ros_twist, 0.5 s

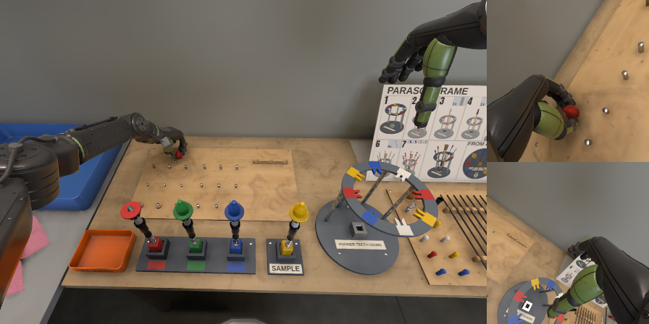R 423 -253 412, 0 0 -100, 100 0 0, 96, tips 15 -12 123, 21 106 124, 4 106 125, -13 107 122, -28 104 102. L 667 231 15, -1 0 -100, -85 52 0, 17, tips 15 -30 124, 24 -63 125, 7 -62 125, -10 -40 62, -21 -40 56. Base. Head 0 49. Camera 101 -1 620, 66 0 -75, 0 -100 0

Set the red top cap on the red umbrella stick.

right_twist: {linear: {x: -0.001, y: 0.001, z: 0.001}, angular: {x: 0.00, y: 0.00, z: 0.00}}
right_gripper: {position: 0.096}
right_thumb: {thumb_x: 0.000, thumb_y: 0.000, thumb_z: 0.000}
right_index: {index_x: 0.000, index_y: 0.000, index_z: 0.000}
right_middle: {middle_x: 0.000, middle_y: 0.000, middle_z: 0.000}
right_ring: {ring_x: 0.000, ring_y: 0.000, ring_z: 0.000}
right_little: {little_x: 0.000, little_y: 0.000, little_z: 0.000}
left_twist: {linear: {x: -0.126, y: 0.011, z: 0.131}, angular: {x: -0.15, y: 0.13, z: -0.47}}
left_gripper: {position: 0.002}
left_thumb: {thumb_x: 0.000, thumb_y: 0.005, thumb_z: 0.002}
left_index: {index_x: 0.000, index_y: -0.002, index_z: 0.001}
left_middle: {middle_x: -0.001, middle_y: -0.002, middle_z: 0.002}
left_ring: {ring_x: 0.000, ring_y: 0.000, ring_z: -0.005}
left_little: {little_x: 0.000, little_y: -0.003, little_z: -0.009}
cmd_vel: {linear: {x: 0.000, y: 0.000}, angular: {z: 0.000}}
head: {pan: 0.00, tilt: 0.00}
